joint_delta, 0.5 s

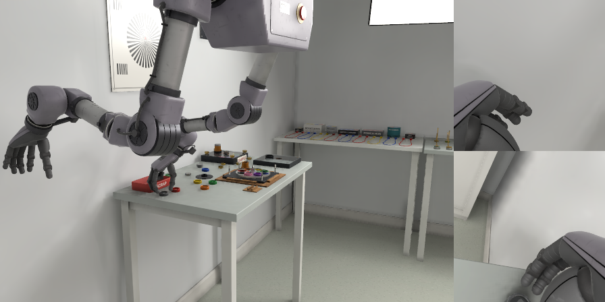R joints 17 -2 64 34 -68 -75, 495 -154 28, 0 0 -100, 41 91 0, 41, tips 15 19 125, 23 75 126, 5 75 126, -11 40 66, -27 38 59. L joints 5 9 102 8 -70 2, 511 317 190, 0 0 -100, -100 0 0, 96, tips 15 12 123, 26 -105 124, 5 -106 125, -16 -106 122, -40 -102 103. Torso joints 653. Base. Camera -478 850 434, 55 -81 -19, -83 -56 0

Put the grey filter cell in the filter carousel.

R508501470506519486501t500500500i500501500r500500500l500500500 B500500500
